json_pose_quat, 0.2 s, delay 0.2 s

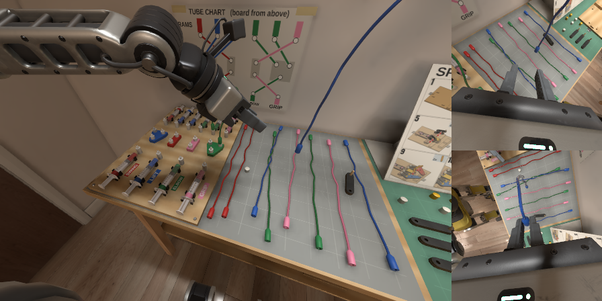R 420 -204 386, 5 30 -95, 99 -17 0, 12. L 415 24 197, 37 -64 -67, -86 -50 0, 34. Base. Head 13 43. Camera 121 18 380, 71 16 -68, 22 -98 0
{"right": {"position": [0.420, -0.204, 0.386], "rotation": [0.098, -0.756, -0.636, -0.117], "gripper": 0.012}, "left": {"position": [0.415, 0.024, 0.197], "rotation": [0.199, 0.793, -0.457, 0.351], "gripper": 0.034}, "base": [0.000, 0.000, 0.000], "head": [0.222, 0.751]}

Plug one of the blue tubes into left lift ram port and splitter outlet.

{"right": {"gripper": 0.000}, "left": {"position": [0.423, -0.036, 0.142], "rotation": [0.210, 0.783, -0.453, 0.370]}}
